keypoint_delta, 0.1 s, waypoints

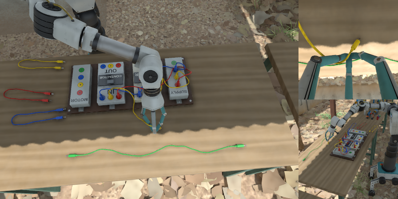R 7 825 263, 4 91 -40, 87 -23 -43, 0, tips 0 -3 200, 5 4 201, -3 4 200. Base. Camera 876, -2 90 44, 100 2 0

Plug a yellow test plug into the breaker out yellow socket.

R499530501480505509525492488t500519492i478486489m521486489 B500499500
